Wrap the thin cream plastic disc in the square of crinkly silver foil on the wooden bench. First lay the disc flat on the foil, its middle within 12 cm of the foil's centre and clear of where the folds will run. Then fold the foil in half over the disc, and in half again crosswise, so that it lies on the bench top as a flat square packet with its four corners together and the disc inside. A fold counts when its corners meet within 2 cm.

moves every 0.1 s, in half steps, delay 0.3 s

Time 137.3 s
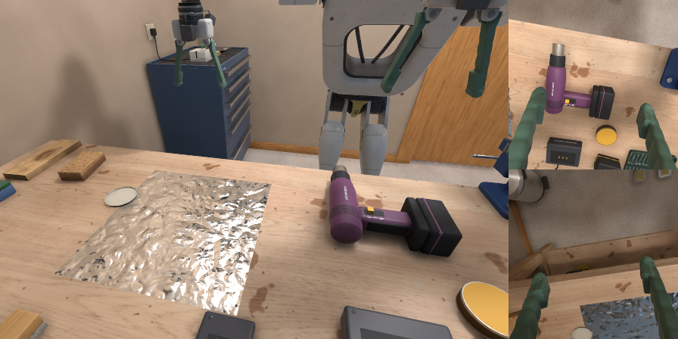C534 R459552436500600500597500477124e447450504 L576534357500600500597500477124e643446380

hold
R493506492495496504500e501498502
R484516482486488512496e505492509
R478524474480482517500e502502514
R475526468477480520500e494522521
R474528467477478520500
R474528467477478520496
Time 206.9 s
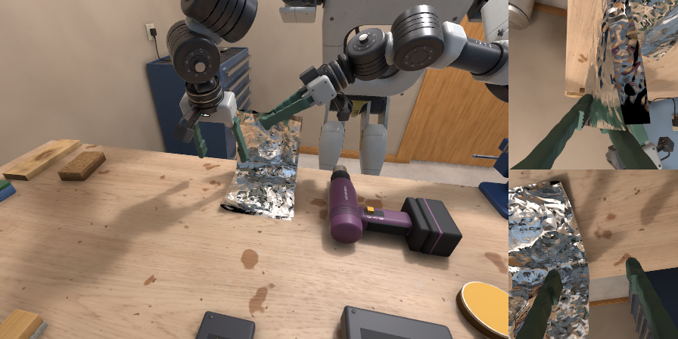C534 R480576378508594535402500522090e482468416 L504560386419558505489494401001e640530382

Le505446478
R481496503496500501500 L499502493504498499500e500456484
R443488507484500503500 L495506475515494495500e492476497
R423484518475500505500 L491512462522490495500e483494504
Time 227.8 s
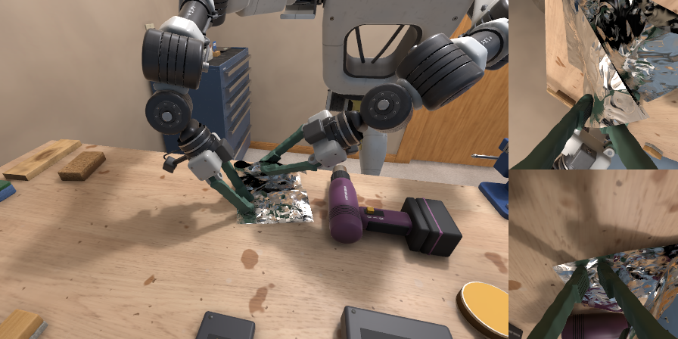C534 R495594352550587498503500600013e472495421 L504576362423560524504542410001e622514385

R500502521
R500502516
hold
hold
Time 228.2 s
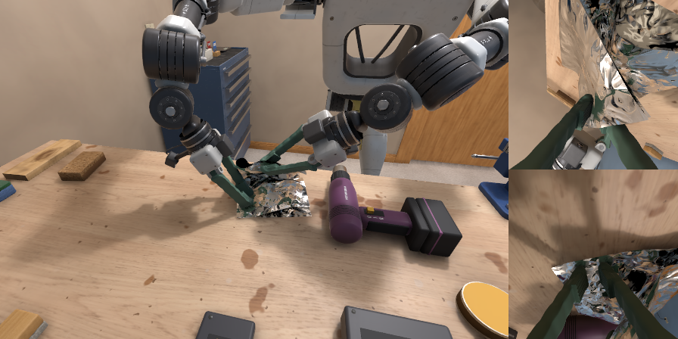C534 R494594357550587498503500600016e466495426 L504576362423560524504542410001e622514386

hold
R500502500
hold
hold
R501502504499500493500 L500502494
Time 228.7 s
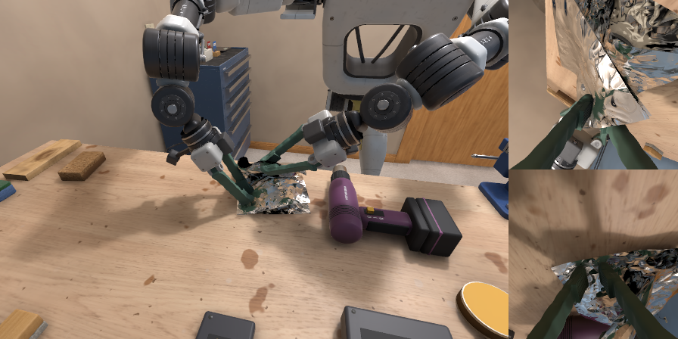C534 R494594359550587498503500600016e464495428 L504576362423560524504542410001e622514386

R499502508500500484500 L499502490
R498502510500500482500 L497504487500498500500
R498502510498500483500 L498504489e493492504
R498502510500500484500 L499502490e497494500
R499502508500500484500 L499502490e496494501
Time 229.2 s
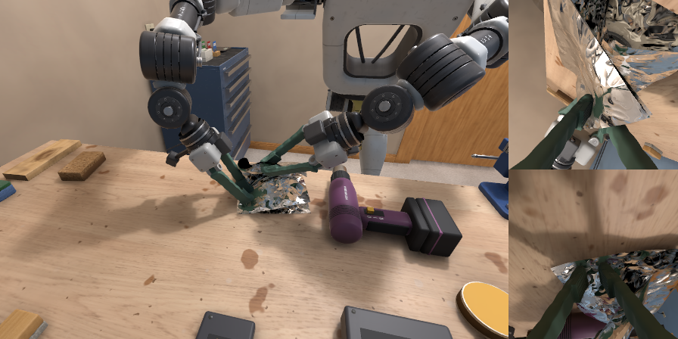C534 R495594360553585498503500600016e464496429 L504576361423559524504542410001e620513386

R501502504 Le497498503
R500502503
hold
hold
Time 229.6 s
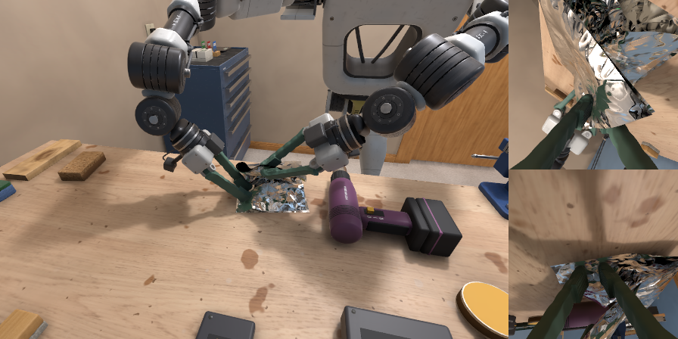C534 R494594362564577498503500600016e464499429 L504576359423559524505543410002e618511387

L500500497498500501540
hold
hold
hold
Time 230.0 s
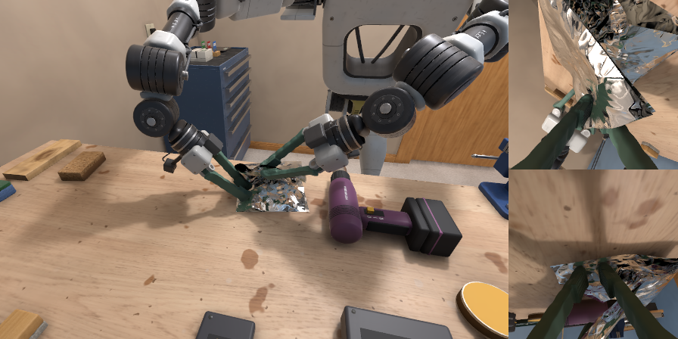C534 R494594362565576498503500600016e464499430 L504576359423559524505543410002e618511387

L498500501
hold
R497500500
R486488502
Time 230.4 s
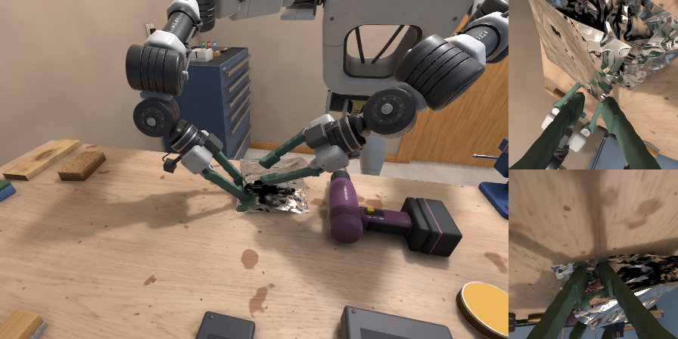C534 R494594362565576498503500600016e464499430 L504576358423559524504542409025e619511387

R469476500 L502498499
R443474501500500503500e507474486 L515488495
R429480506500498506504e511474482 L528476492502500499504
R429480516495490510500e502468496 L538470489
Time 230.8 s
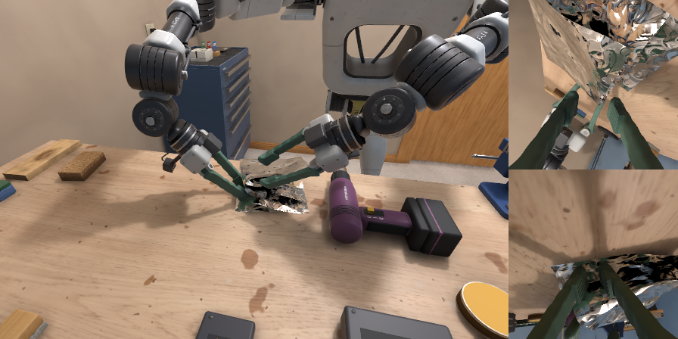C534 R493593362565576498503500600016e464499430 L503577358423559524505542409042e619511387

R440478525490482513509 L539466490500500500512
R458480534485476516500 L546462495e574512463
R477484538483474517507 L552460500500500500511e578510465
R487484537484472519500 L559458502
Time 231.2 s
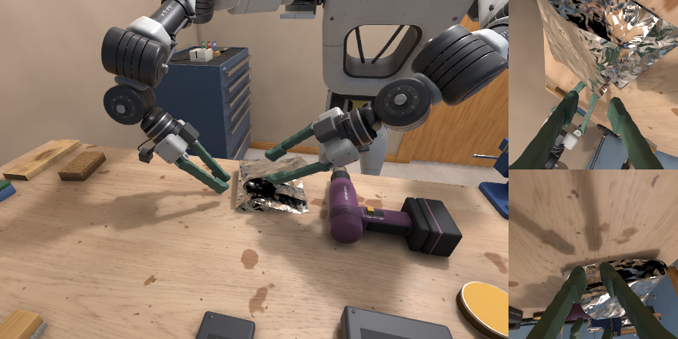C534 R481588363563577498502501600020e465493428 L507573357423560524505542410042e627513381

R489482533486472517506 L559458502501502502509
R490486535485472516500 L552466500
R489486536485472516506 L537474500
R490486535485472516500 L518486503
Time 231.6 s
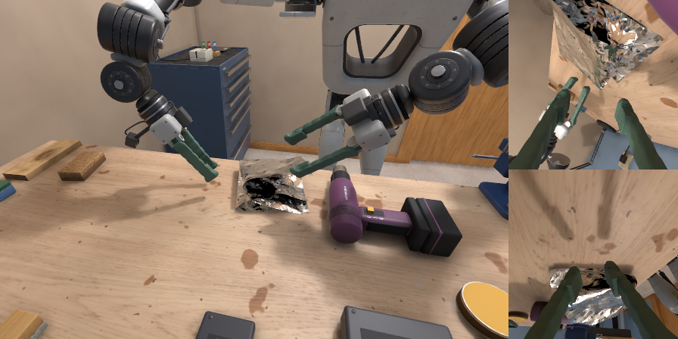C534 R473585371554584499484511598033e457484437 L518565356423560523506542409064e644515374

R493486532485472516506
R499488530483472517500e475492551 L500500500
R504490526483474517506e475502551
R508490525485474516500e480502544
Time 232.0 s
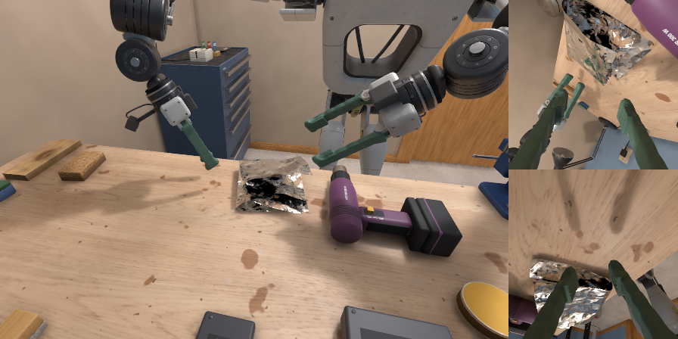C534 R471581379541591499459520589044e451477447 L528558356423559523505542409070e653516371

R513490521485472516507e486494536
R520494517485472516500
R525496513483472517507
R532500509483474517500
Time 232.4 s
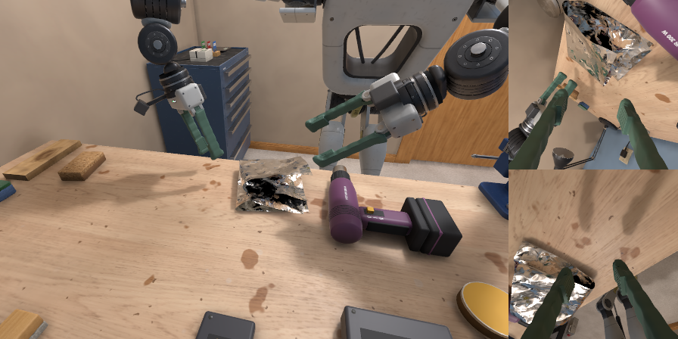C534 R472578385530595494440524576055e446476458 L528558356423559524505542410070e653517371

R539500506485474516507
R547504502485474516500
R552504500483472517507
R556506497483472517500
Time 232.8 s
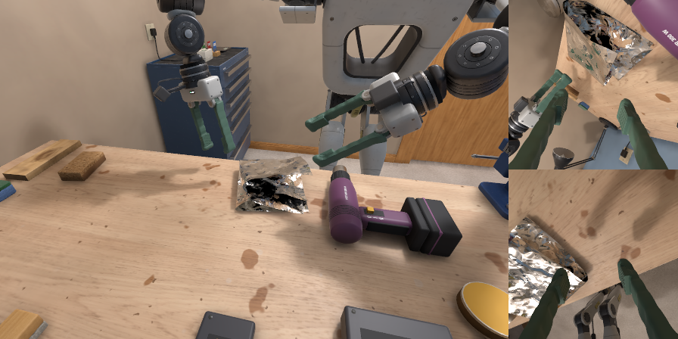C534 R476577388520597488424523561069e444475464 L528558356423559524505542410070e653516371

R556506497483474517507e507494478
R556506497483474517500e512490471
R557504496483474517507
R557506496485474516500
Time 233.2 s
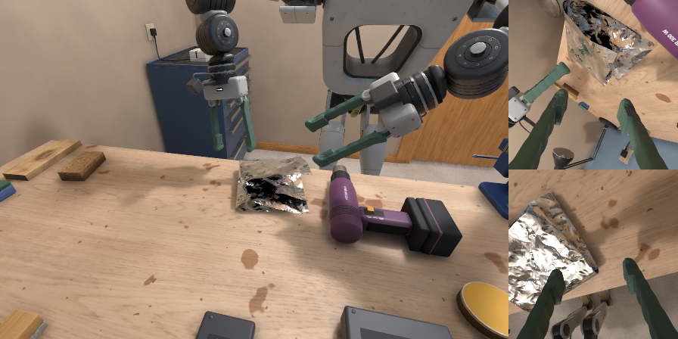C534 R486578388511597480411519541082e445475463 L528558356423559524505542410070e653516371

R557504496485472516506
R553504497485474516500
R544504499486478515500
R526502499
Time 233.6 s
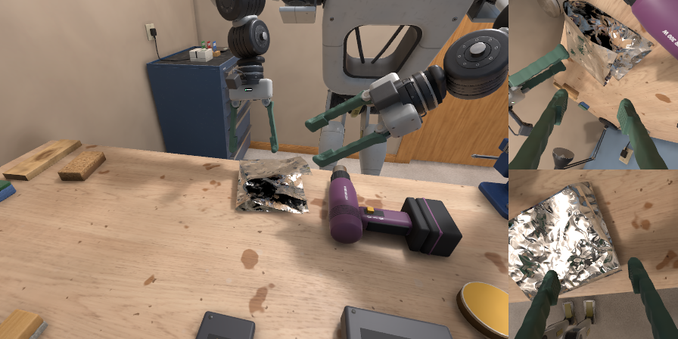C534 R500579387502595468402509519095e448474456 L528558356423559524505542410070e653516371

R508502501498496501500
hold
hold
hold
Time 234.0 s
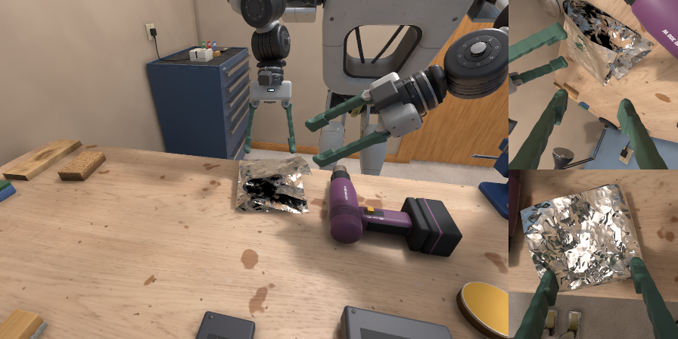C534 R509580387498591459400500503100e451475448 L528558356423559524505542410070e653516371

R501500502500500500497 L499502498502498499494
R502502506500498500500 L495508497507488496500
R501506510500496500500 L491514492512478492488
L487518490518472490500
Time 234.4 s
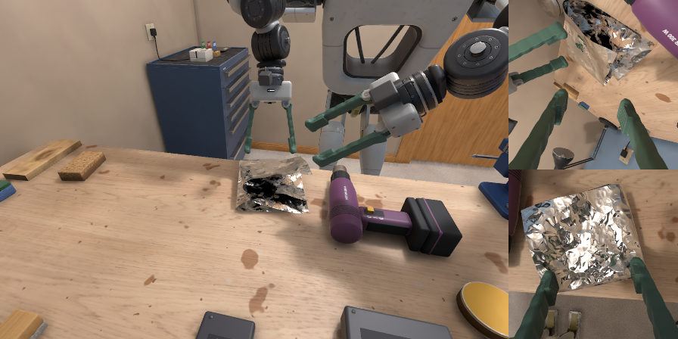C534 R509580387499591459400500503100e451475448 L528558356423559524505542409070e653516371

R500502503 L487520490519470489494
L488522489519470489500
L487520488518470490493
L487520488516470488500
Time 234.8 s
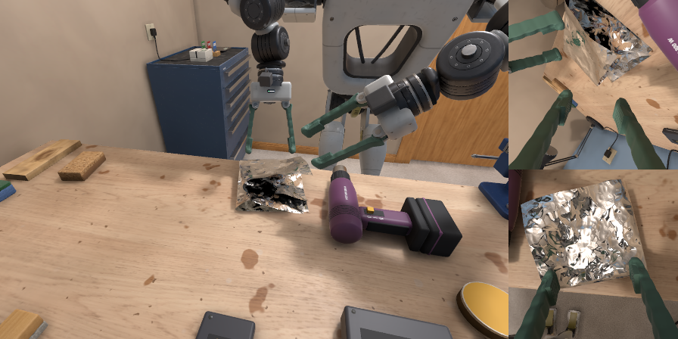C534 R509581388499591460400500501097e451476449 L526560355423561519516548414058e651519372

L488522489518470487493
L488520489519468489500
L488520489518468490494
L488520489516470488500
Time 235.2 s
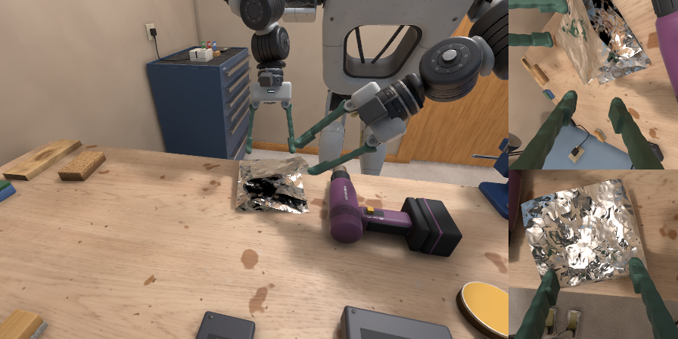C534 R509581388500591459400500501097e451476449 L523565352425566510541557429045e647521374

L487520490518470487493
L487522490519470489500
L488522489519470489493
L488526489516470488500
